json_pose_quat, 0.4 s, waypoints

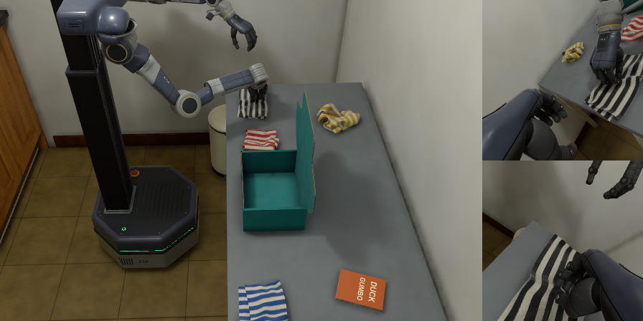R 525 48 814, 0 4 -100, 4 100 4, 2, tips 16 41 122, 21 57 125, 4 58 124, -13 55 122, -28 57 110. L 488 253 941, 12 -7 -99, -86 49 -14, 43, tips 15 -18 124, 21 -75 125, 4 -76 126, -13 -76 122, -28 -78 109. Base. Camera 448 -1612 2044, 1 72 -69, 100 -2 0
{"right": {"position": [0.525, 0.048, 0.814], "rotation": [0.001, 0.022, 1.000, 0.021], "gripper": 0.002, "thumb": [0.016, 0.041, 0.122], "index": [0.021, 0.057, 0.125], "middle": [0.004, 0.058, 0.124], "ring": [-0.013, 0.055, 0.122], "little": [-0.028, 0.057, 0.110]}, "left": {"position": [0.488, 0.253, 0.941], "rotation": [0.034, -0.502, 0.862, -0.061], "gripper": 0.043, "thumb": [0.015, -0.018, 0.124], "index": [0.021, -0.075, 0.125], "middle": [0.004, -0.076, 0.126], "ring": [-0.013, -0.076, 0.122], "little": [-0.028, -0.078, 0.109]}, "base": [0.000, 0.000, 0.000]}

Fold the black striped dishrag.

{"right": {"position": [0.525, 0.047, 0.815], "rotation": [0.001, 0.022, 1.000, 0.020], "gripper": 0.000, "thumb": [0.017, 0.048, 0.120], "index": [0.020, 0.050, 0.123], "middle": [0.004, 0.056, 0.124], "ring": [-0.013, 0.053, 0.122], "little": [-0.028, 0.055, 0.110]}, "left": {"position": [0.489, 0.252, 0.941], "gripper": 0.042, "middle": [0.004, -0.075, 0.125]}}
